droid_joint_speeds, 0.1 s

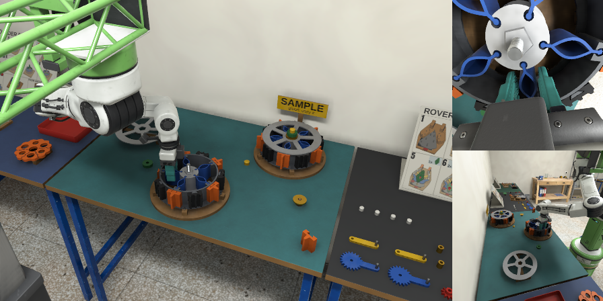R joints -74 72 117 121 -60 -78 17, 617 47 77, 0 0 -100, -95 -32 0, 32. Torso joints 538. Base. Camera -287 -543 984, 73 32 -60, 40 -92 0

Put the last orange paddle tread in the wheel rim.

[0.00, 0.05, -0.06, 0.07, -0.07, -0.05, -0.02, 0.61, 0.001, 0.000, 0.000, 0.00]
